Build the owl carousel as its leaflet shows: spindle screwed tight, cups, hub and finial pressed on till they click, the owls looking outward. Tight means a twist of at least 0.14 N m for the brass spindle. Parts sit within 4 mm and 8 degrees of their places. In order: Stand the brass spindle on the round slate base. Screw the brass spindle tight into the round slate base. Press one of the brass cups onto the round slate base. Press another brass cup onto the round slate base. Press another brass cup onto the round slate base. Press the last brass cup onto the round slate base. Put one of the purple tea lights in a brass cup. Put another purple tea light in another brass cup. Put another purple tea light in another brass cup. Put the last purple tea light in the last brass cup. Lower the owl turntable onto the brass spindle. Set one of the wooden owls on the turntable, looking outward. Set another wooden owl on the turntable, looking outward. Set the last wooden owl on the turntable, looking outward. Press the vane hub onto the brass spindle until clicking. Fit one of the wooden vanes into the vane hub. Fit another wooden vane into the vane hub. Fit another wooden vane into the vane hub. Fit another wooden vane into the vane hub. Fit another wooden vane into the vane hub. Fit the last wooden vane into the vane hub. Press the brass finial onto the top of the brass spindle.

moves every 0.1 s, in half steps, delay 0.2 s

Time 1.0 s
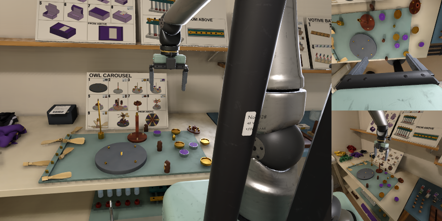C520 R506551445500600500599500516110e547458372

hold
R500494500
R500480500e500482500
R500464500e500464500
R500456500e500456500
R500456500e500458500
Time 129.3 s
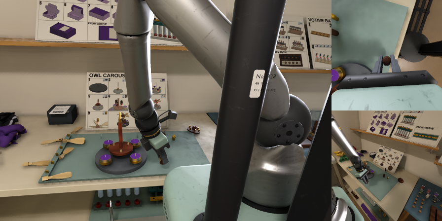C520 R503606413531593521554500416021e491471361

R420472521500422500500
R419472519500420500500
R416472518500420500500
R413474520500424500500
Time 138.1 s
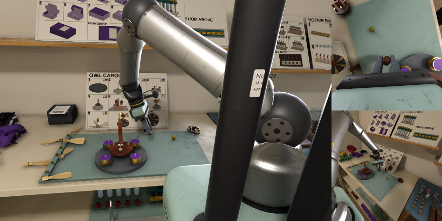C520 R486601457537593499497500400021e487490390

R411470453500488500500
R416472446500488500500
R437480433498490501500
R460494426498492501500
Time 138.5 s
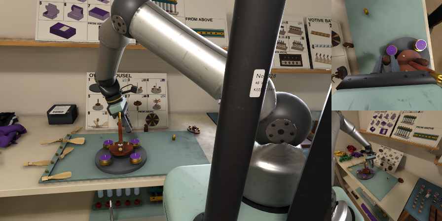C520 R466594447537593503506500400021e483490381

R483516444
R498532470500498500500
R502526490
hold
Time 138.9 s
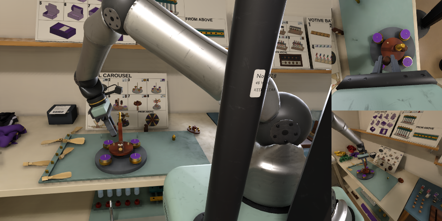C520 R456593433537593505512500401021e481488372

hold
hold
R500508500500496500500
R499516498500492500500
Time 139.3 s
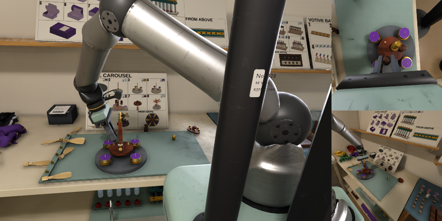C520 R456597432537593505513500401021e480489372

R499520498
R500516500
R501510502
hold
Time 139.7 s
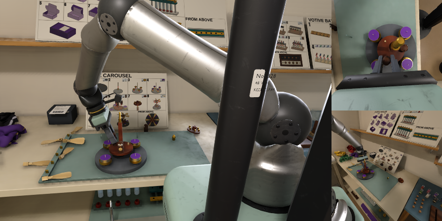C520 R456600431537593506516500401021e480490372

hold
hold
R500506500500504500500
R501512502500508500500
hold
